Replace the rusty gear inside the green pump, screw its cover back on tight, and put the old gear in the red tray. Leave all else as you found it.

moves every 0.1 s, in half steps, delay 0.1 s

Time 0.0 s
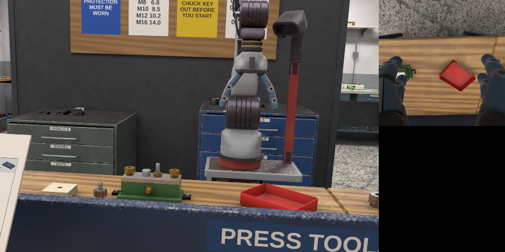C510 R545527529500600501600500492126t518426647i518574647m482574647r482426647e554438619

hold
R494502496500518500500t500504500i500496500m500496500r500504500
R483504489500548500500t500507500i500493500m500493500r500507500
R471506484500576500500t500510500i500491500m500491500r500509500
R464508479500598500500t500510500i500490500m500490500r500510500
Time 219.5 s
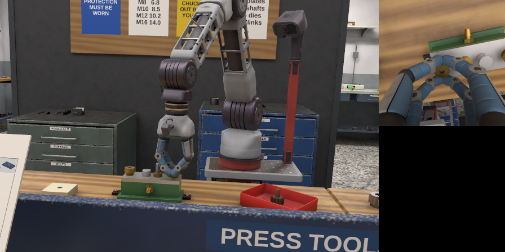C510 R495569496500600500407500536000t519495646i518507646m482504645r482498645e529450564

R500498500498610500500
R500498500500610500500
R500498500500612498500t499508496i500488494m500488494r500512494
R500498500500608500500t499510495i500486493m500486493r500515492
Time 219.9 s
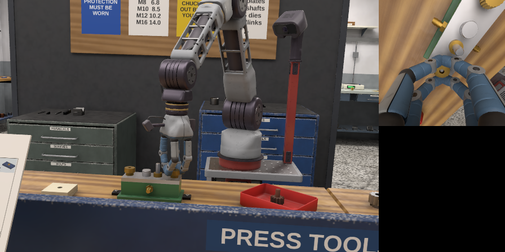C510 R495569496500600500463500593000t519497645i518504645m482504645r482498645e530450564

R500498500500592500500t499511494i500484491m500484491r500517490
R500498500500570500500t499510495i500486493m500486493r500515492
R500498500500540500500t499508496i500488494m500488494r500513493
hold
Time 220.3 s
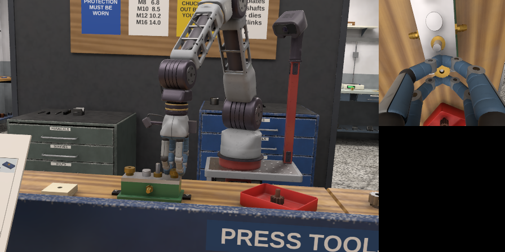C510 R495569496500600500523500597000t519497645i518504645m482504645r482498645e529450564

R500498500500502500500
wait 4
R500496500
hold
hold
R500496500500498500500t499506497i500490495m500490495r500511495
R500496500500496500500t499499499i500498498m500498498r500501498
R500492500500492500500t499491501i500507501m500507501r500491501
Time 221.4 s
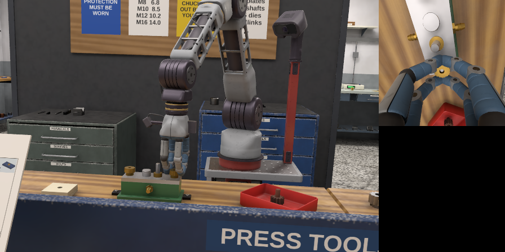C510 R495569496500600500526500597000t519497645i518504645m482504645r482498645e529450564

R500486500500484500500t499489502i500510502m500511502r500488502
R500478500500464500500t499489502i500510502m500512503r500488502
R500478502500442500500i500508501m500509502r500490501
R500486502500418500500t500498500i500503500m500503500r500497500
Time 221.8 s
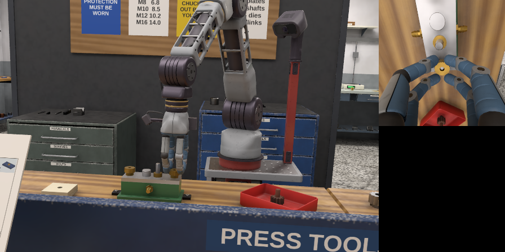C510 R495566496500600500510500599011t518486647i518513647m482513646r482487647e530450565

R500494500500400500500t500501500i500500499m500499500
R500498500500390500500i500498500r500502500
R502500500500388500500m500499500
R502500500500388502500i500499500
